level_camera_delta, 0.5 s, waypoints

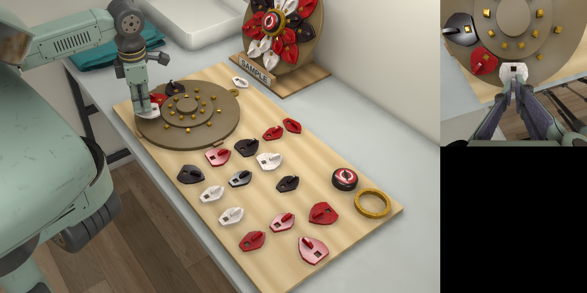R -214 712 873, 0 100 0, 25 0 -97, 6. Base. Camera 787, -1 71 71, 100 2 0

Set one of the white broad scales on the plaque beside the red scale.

R500503500500500500498
